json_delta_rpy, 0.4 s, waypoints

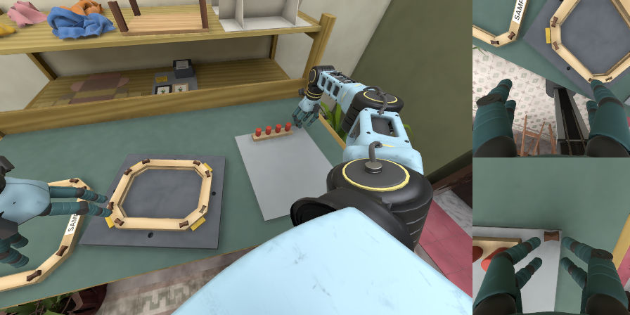R 401 -682 909, 0 0 -100, -35 -94 0, 30, tips 18 -23 131, 19 23 131, -19 23 131, -19 -23 131. L 385 145 1103, 0 0 -100, 0 -100 0, 112, tips 19 66 131, 19 -66 131, -19 -66 131, -19 66 131. Base. Head -39 52. Camera 112 -49 1428, 48 -39 -79, -62 -78 0

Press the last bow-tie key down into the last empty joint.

{"right": {"position": {"x": -0.4, "y": -0.4, "z": -16.3}, "rotation": {"roll": -0.2, "pitch": -0.2, "yaw": 0.9}, "thumb": {"thumb_x": 0.0, "thumb_y": -0.1, "thumb_z": 0.0}, "index": {"index_x": 0.0, "index_y": 0.1, "index_z": -0.1}, "middle": {"middle_x": 0.0, "middle_y": 0.3, "middle_z": -0.1}, "ring": {"ring_x": 0.0, "ring_y": -0.4, "ring_z": -0.1}}, "left": {"position": {"x": 0.7, "y": 1.1, "z": 0.2}, "rotation": {"roll": -0.1, "pitch": -0.1, "yaw": 0.0}}, "base": {"forward": 0.1, "left": 0.0, "turn_left": 0.0}, "head": {"pan": 0.3, "tilt": 0.0}}
